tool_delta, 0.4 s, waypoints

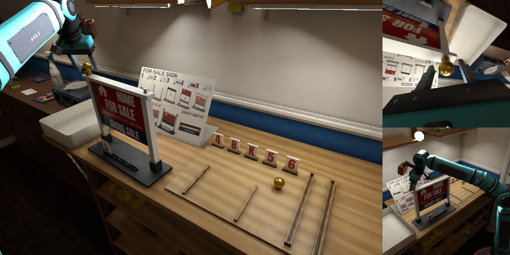R -401 245 860, 1 93 37, -100 -1 6, 58. Base. Camera 600, -2 52 85, 100 4 0

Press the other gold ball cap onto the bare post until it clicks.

R496499477 B500500500
